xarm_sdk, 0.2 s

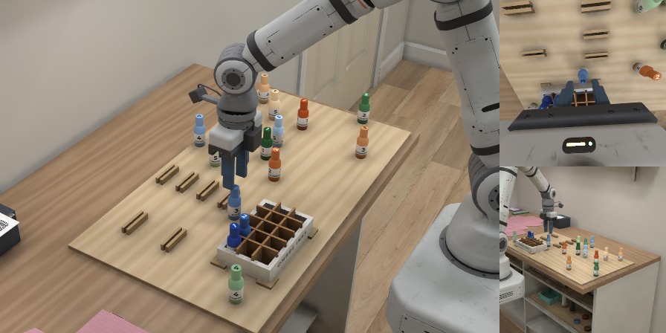R 493 190 107, 0 0 -100, 5 -100 0, 36. Camera -103 1093 894, 43 -69 -58, -84 -55 3
arm.set_servo_cartesian([492.8, 189.7, 106.6, 180.0, 0.0, 2.7])
arm.set_gripper_position(276)

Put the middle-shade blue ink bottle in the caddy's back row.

arm.set_servo_cartesian([493.5, 189.0, 94.4, 180.0, 0.1, 2.7])
